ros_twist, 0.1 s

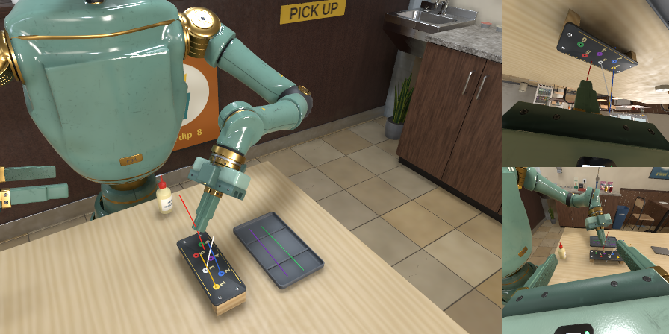R 457 -169 242, -6 96 -26, 95 13 27, 110. L 531 48 111, 34 -60 -72, 91 41 9, 0. Camera 1029 -122 607, -72 40 -57, 48 88 1

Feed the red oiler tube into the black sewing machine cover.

right_twist: {linear: {x: 0.000, y: 0.000, z: 0.000}, angular: {x: 0.00, y: 0.00, z: 0.00}}
right_gripper: {position: 0.110}
left_twist: {linear: {x: 0.000, y: -0.043, z: -0.046}, angular: {x: -0.04, y: 0.16, z: 0.08}}
left_gripper: {position: 0.000}
